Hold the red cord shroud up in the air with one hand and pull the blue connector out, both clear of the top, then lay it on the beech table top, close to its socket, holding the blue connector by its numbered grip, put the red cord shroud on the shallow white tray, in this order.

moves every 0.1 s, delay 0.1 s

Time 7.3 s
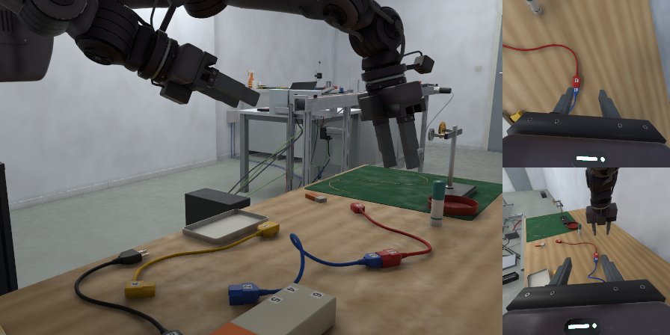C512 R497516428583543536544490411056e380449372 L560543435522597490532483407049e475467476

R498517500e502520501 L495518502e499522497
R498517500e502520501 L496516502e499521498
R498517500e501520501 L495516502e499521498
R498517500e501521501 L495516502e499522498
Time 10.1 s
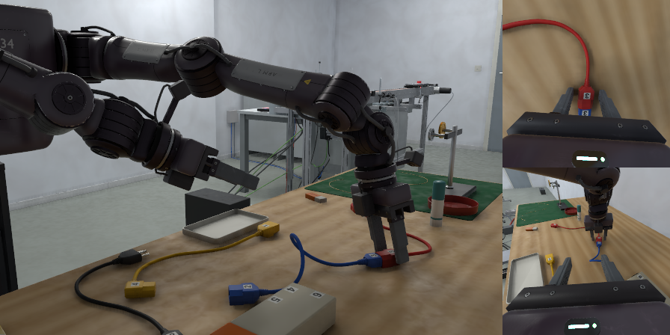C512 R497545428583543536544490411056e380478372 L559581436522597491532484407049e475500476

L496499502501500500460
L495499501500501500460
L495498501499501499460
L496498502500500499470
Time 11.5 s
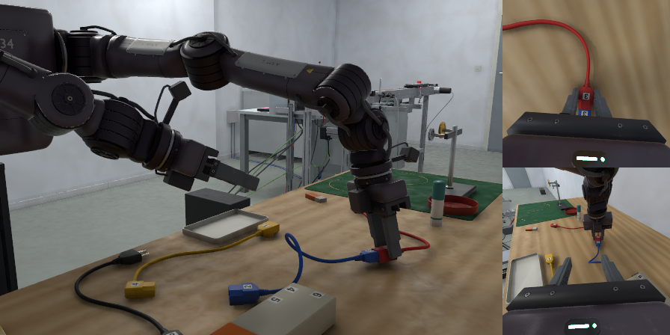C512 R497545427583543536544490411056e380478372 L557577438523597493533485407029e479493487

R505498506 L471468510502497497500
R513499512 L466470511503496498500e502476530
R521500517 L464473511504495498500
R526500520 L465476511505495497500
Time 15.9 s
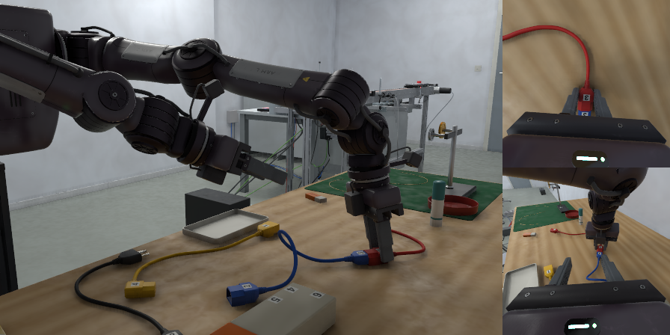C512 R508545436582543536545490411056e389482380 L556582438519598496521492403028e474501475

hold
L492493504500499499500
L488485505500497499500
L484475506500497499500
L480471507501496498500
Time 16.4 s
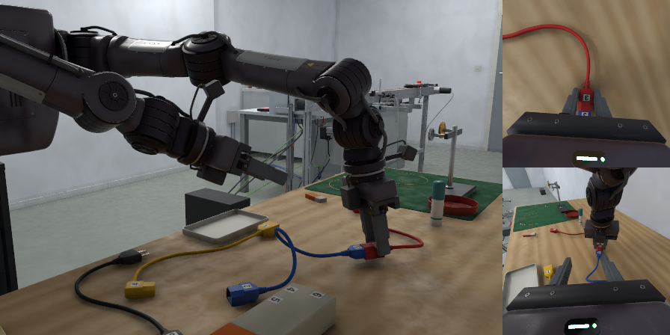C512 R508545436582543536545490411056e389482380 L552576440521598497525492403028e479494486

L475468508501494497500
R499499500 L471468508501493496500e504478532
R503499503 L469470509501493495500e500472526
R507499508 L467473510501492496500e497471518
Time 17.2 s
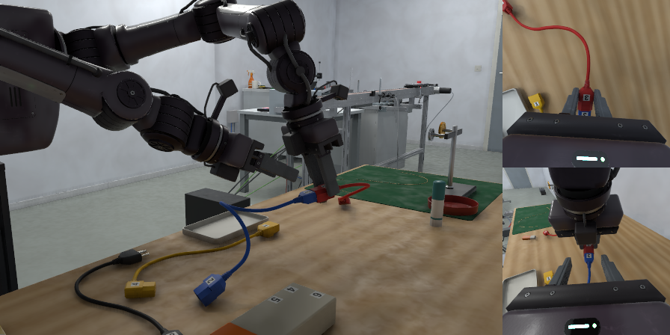C512 R514545441582543536545490411056e393484386 L531553447533594505543490410028e479473510

R501499503 L491493502e499496499
hold
hold
hold
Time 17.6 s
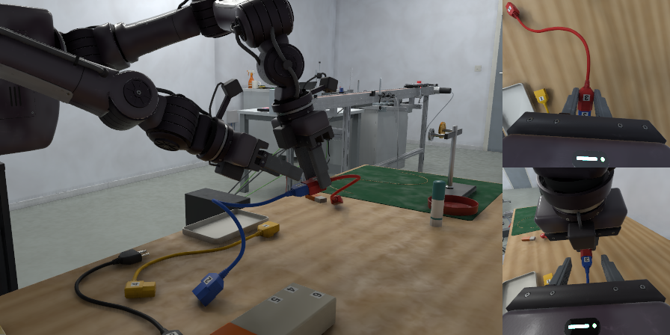C512 R515545442582543536545490411056e394484387 L529552448533594506545490411028e479472510

hold
hold
L497498500
L496497500
hold
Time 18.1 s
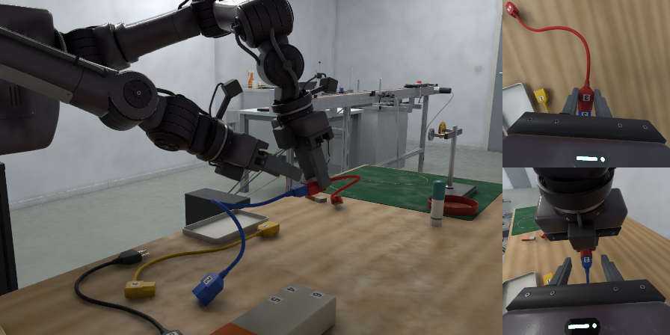C512 R515545442582543536545490411056e394484387 L528552448533594506545490411028e479472510

hold
R499499500
hold
R500502501
R503507502
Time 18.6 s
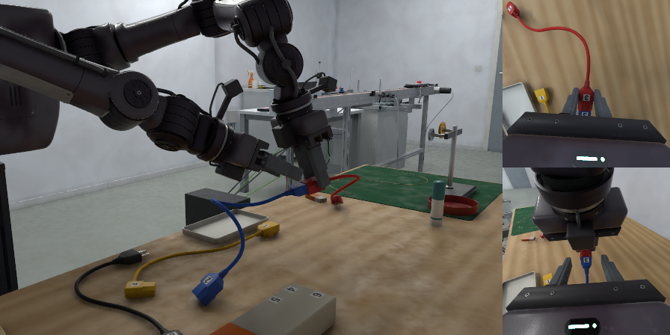C512 R515545442582543536544490411056e394484387 L528552448533594506545490411028e479472510

R506510503
R507511503
R506510502500500499500
R504506502
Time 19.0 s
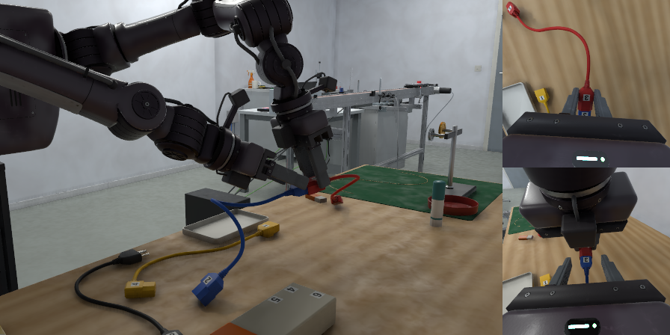C512 R518550443582543536545490411056e397489390 L528552448533594506545490411028e479472510

R501504501
hold
hold
R499499500500500500460
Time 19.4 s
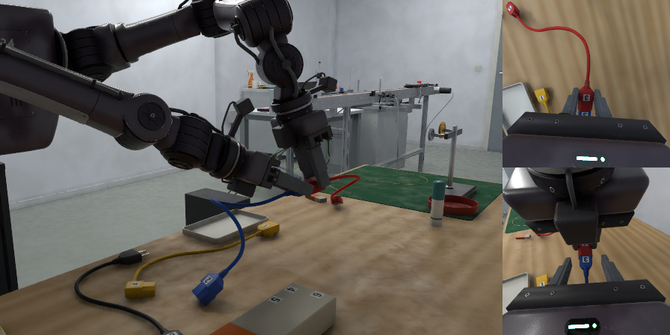C512 R520552443583543537545490411056e397491391 L528552448533594506545490411028e479472510

R499499500500500500460
R498499500500500500460
hold
R498498500500500500460
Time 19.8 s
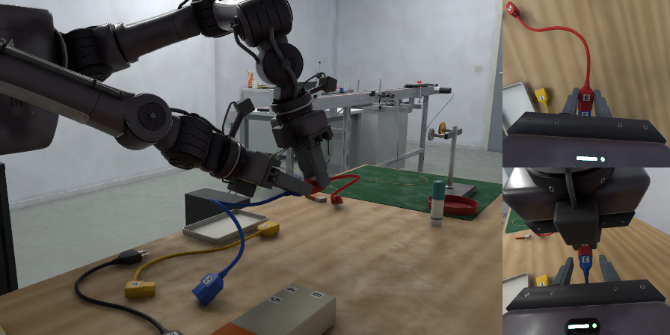C512 R520552443583543537545490411035e397491391 L528552448533594506545490411028e479472510

R498498500500500500472
hold
hold
hold
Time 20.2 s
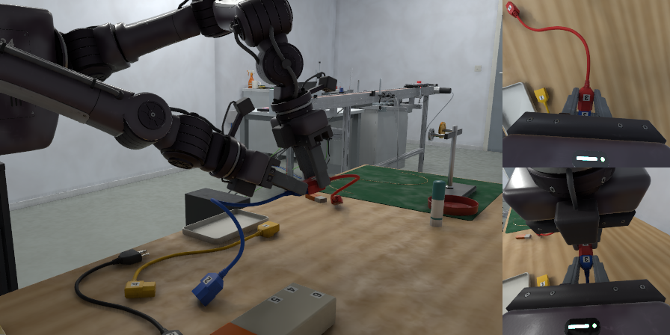C512 R520552443582543537545490411023e397491391 L528551448533594506545490411028e479472511

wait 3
R497499499
R494500497
R492500496500500499500
R490500495
R489501494
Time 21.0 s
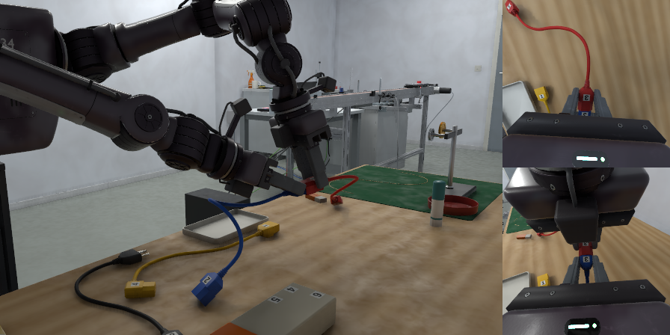C512 R518552443583542537545490411023e396490389 L527552447532595505544490411028e479472511

R487502493
R484503492
R483503491
R484502491
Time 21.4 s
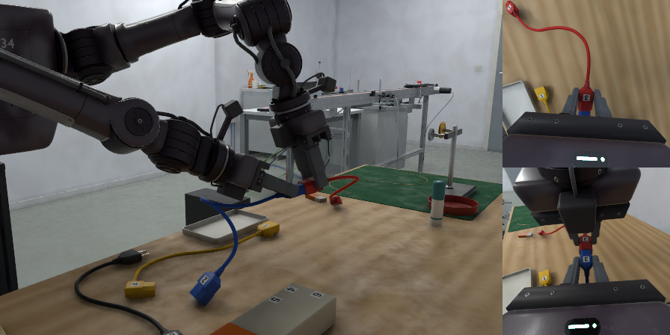C512 R514553440583542537545490411023e394489385 L528552448533594506545490411028e479472511

R487501495
R489501496
R492500497
R495500499
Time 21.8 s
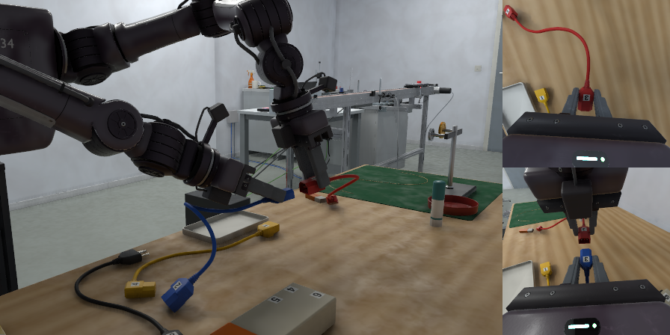C512 R509554438583543537545490411023e391488382 L528552448533594506545490411028e479472510

hold
hold
hold
R498503500500498501500 L494500503500504500500
R497508500500496503500 L490502506501508500500
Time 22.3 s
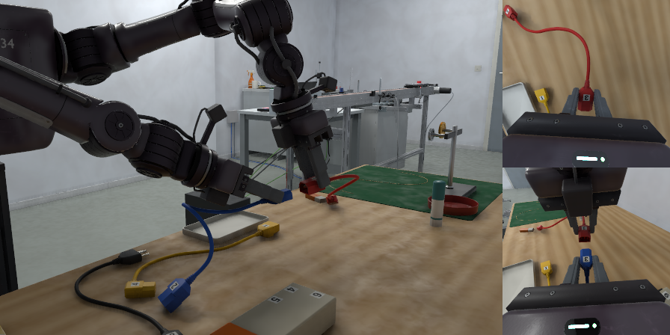C512 R509554438582543537545490411023e391488382 L528552448533594506544490411028e479472512

R496510501500496503500 L486503509501511500500
R496511502500496503500 L482503510501514500500
R497510501500496503500 L479504512501516499500
R498510502500496503500 L478505513502517499500
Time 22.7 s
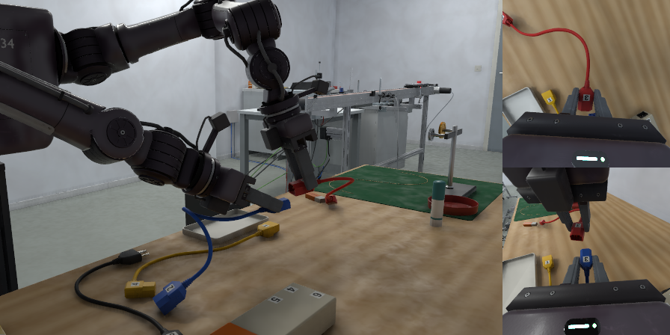C512 R508559438578547542551492414023e392491383 L522554452534594501526491404028e478473522

R499510504500496503500 L478505513502517500500
R500510505500495503500 L478506513501517500500
R502510506500495503500 L478506513501517500500e494506524
R503510509500496503500 L478505513502518500500
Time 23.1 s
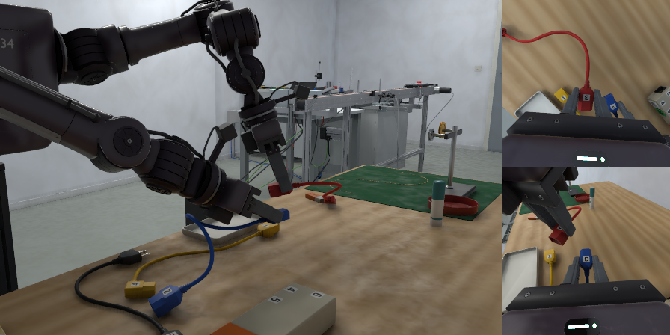C512 R509564440572550547557495418023e394494386 L513557458534594494499493400028e476476534

R503509510500497503500 L477505512502518500500
R503507510500497502500e508515512 L477505512502517501500
R504508510499496502500e506516513 L478505512502517502500
R505507510500496502500e507514516 L477506512503517502500
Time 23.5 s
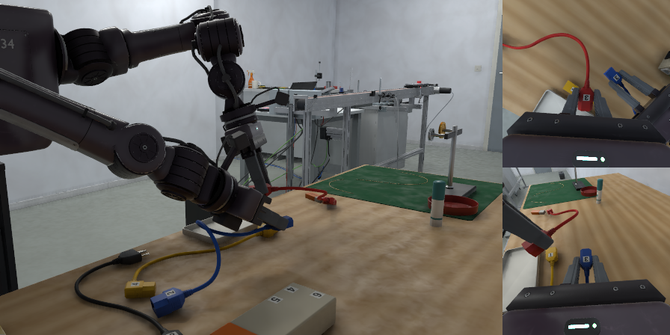C512 R511569445567553552562497422023e397499391 L503559463531594487472496404028e472482545

R504507510500497502500e507514516 L477505512503517502500
R503509510500498502500e508515517 L477505512503517502500
R503510508500498502500e506514518 L478505512502517502500
R502512506499498501500 L478506512502517502500
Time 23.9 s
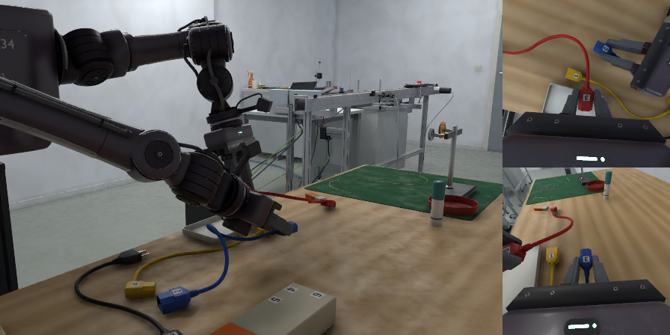C512 R514573449563555555566500425023e400504397 L493562469524596484448499415028e468487553

R500512503 L480505511503515502500
R498512501500500500500 L483504508502512502500
R498511499 L487502506501509501500
R498508500500500500522e500513507 L490501505501507501500
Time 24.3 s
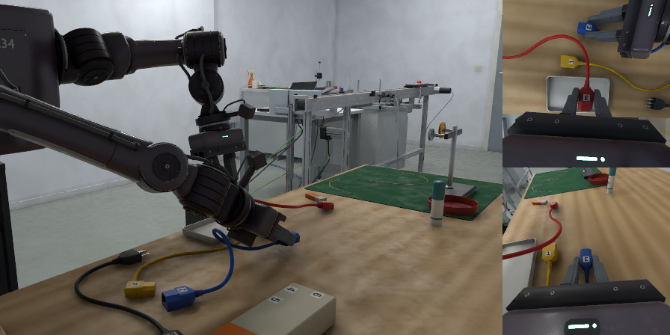C512 R514579450561556555567500426023e401509401 L486565473518597482431499428028e465492558

R498503500
hold
R498499500 L498499500
hold
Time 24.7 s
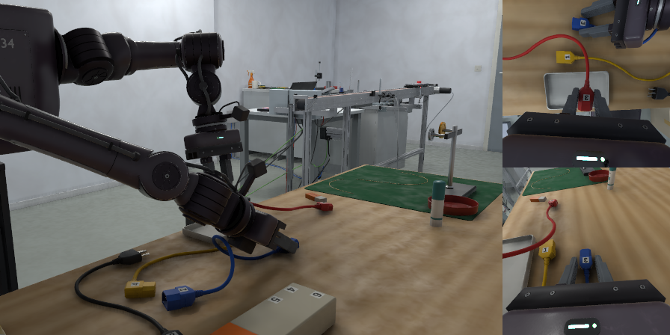C512 R515581450561556555567500426045e400511401 L484565474516597482428499431028e465492559

L499499500
hold
hold
hold
R497488498 L498507500
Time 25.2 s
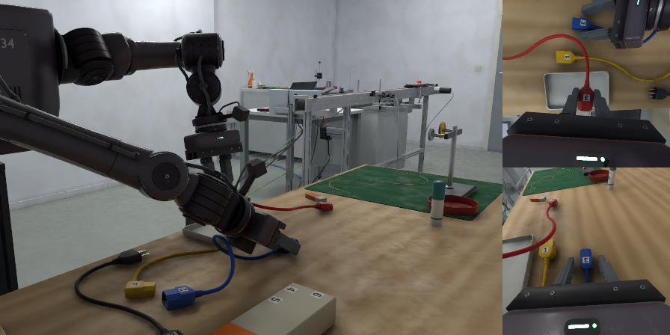C512 R515581450561556555567500426045e400511401 L484565474516597482428499431028e465492559

R496477495 L498515500501500500500
R494468491 L499520500
R492464487 L499522500
R490466478 L498519501500500500500e504505498
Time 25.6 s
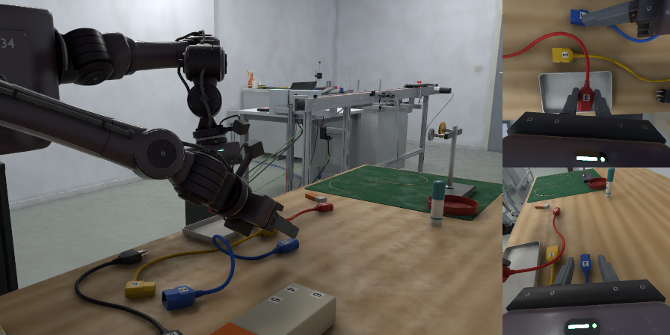C512 R513568446562556555567500425045e398501393 L484574474516597483428500431028e466492557

R489471473 L498515501e503505497
R490479475 L499512500500500500500e504502496
R492486482 L499508500500500500517e504501497
R495492491 Le502501497
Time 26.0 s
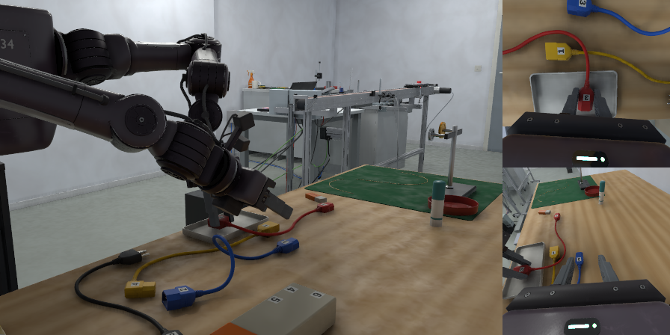C512 R509559436562556555567500426045e393494384 L484580474515597484428500431028e466494556

L499500501500500500500
hold
hold
hold
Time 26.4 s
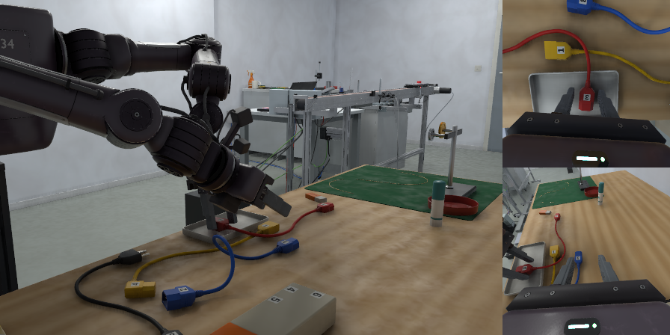C512 R509558435561556555567500426045e393494384 L484580474515597484428500431045e466494557

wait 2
L499491500
L499482500
L499475499
L499471499
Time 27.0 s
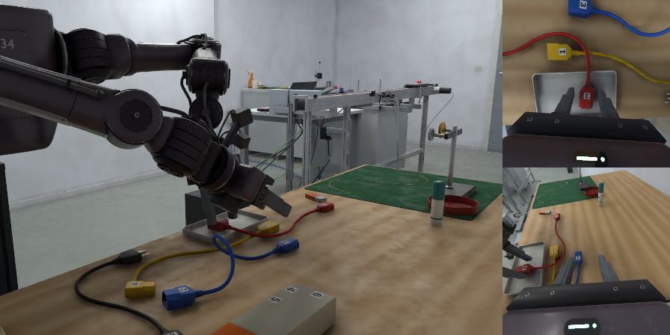C512 R509558435561556555567500426045e393494384 L484575474515597484428500431045e466494557

L501469498
L502470497
L502476496
L502482496
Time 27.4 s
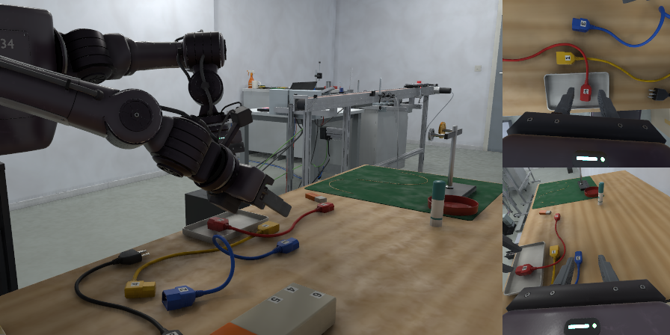C512 R509558435561556555567500426045e393494384 L485562473515597483428500431045e466492556

L501490498
hold
hold
hold
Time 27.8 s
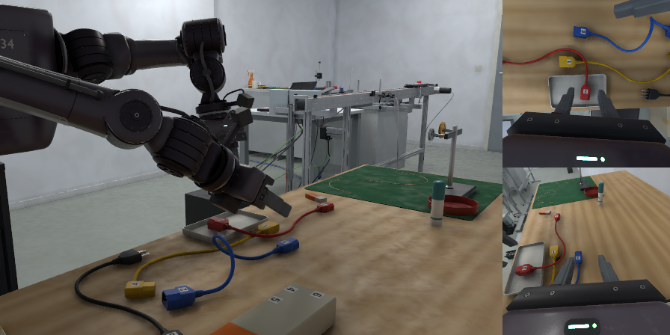C512 R509558435561556555567500426045e393494384 L486559472515597484428500431045e467491556

hold
hold
hold
hold
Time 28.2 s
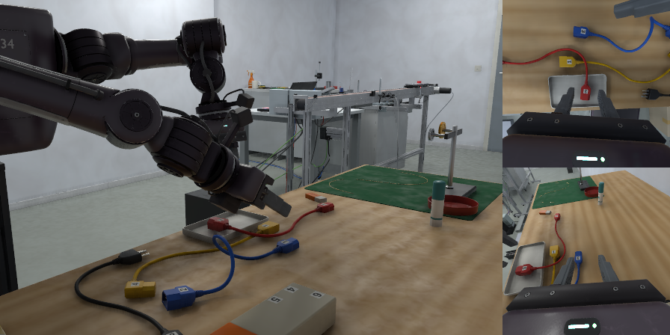C512 R509558435561556555567500426045e393494384 L486559472515597484428500431045e467491556

hold
hold
